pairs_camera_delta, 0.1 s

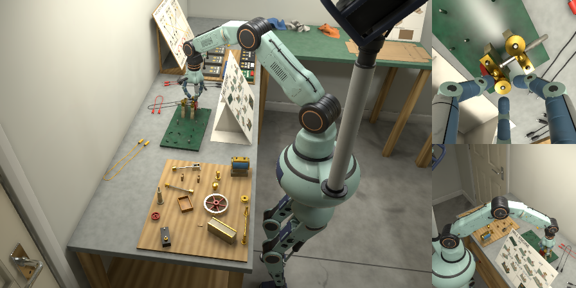R -106 -237 1638, -3 76 65, -27 -63 73, 33, tips 0 -25 146, 21 12 146, -21 12 147. Base. Camera 1853, 3 -76 -65

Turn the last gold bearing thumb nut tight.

position x=+0 y=+0 z=+0 rotation rx=+1.0 ry=-20.2 rz=-17.0 grip=+1 thumb thumb_x=+0 thumb_y=+0 thumb_z=+0 index index_x=+0 index_y=+0 index_z=+0 middle middle_x=+0 middle_y=+0 middle_z=+0 | base forward=+0 left=+0 turn_left=+0.0
